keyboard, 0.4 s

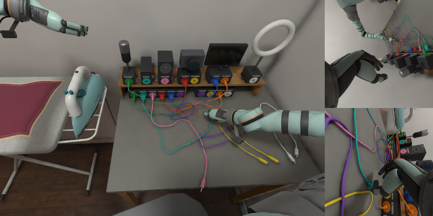R 244 573 397, 14 88 46, -90 -8 42, 10, tips 14 23 91, 14 56 92, 5 37 62. L -237 226 464, 45 53 72, -85 0 53, 20, tips 13 -23 105, 18 -55 105, 4 -56 105. Base. Head -19 46. Camera 606, 3 79 61, 100 -3 0

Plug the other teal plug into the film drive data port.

R> d8 f4 w11 e1
